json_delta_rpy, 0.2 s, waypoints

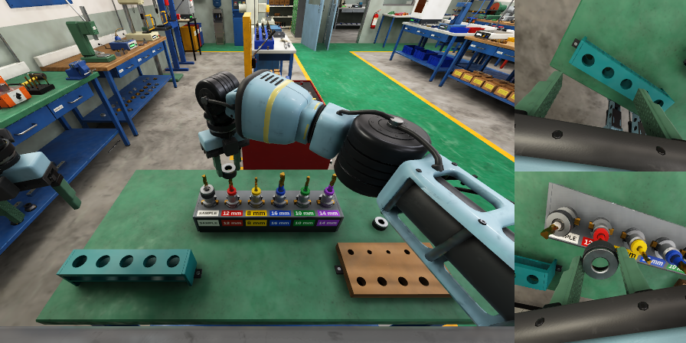R 510 79 234, 2 0 -100, 50 -86 1, 42. L 352 439 260, 1 1 -100, 35 -94 0, 90. Base. Head 0 42. Camera 93 0 600, 74 0 -67, 0 -100 0

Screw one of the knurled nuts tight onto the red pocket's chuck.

{"right": {"position": {"x": 1.1, "y": -1.1, "z": -14.2}, "rotation": {"roll": -0.5, "pitch": 0.5, "yaw": 12.0}, "grip": 0.30}, "left": {"position": {"x": 0.2, "y": -0.6, "z": -0.4}, "rotation": {"roll": -0.1, "pitch": 0.0, "yaw": 0.8}}, "base": {"forward": 0.4, "left": 0.4, "turn_left": 0.0}}
